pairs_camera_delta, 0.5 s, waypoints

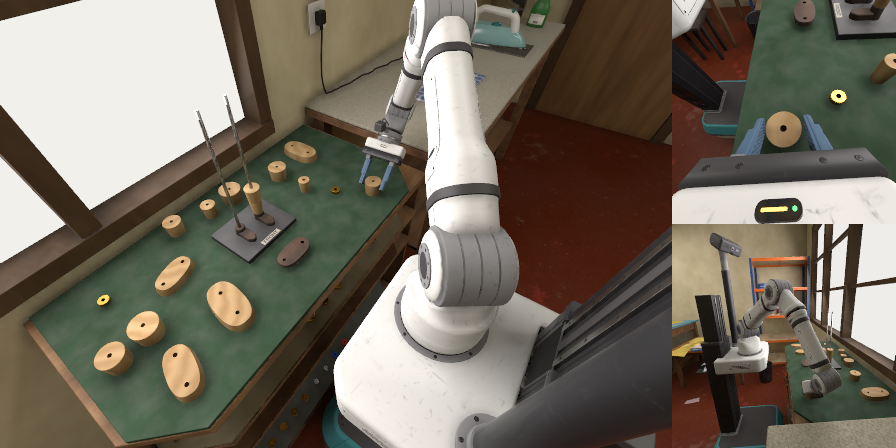R 106 -119 949, -34 93 13, -86 -36 35, 54. Base. Camera 1443, -2 -66 -75

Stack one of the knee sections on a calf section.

position x=-1 y=-4 z=-6 rotation rx=+0.2 ry=+0.0 rz=+0.0 grip=-15
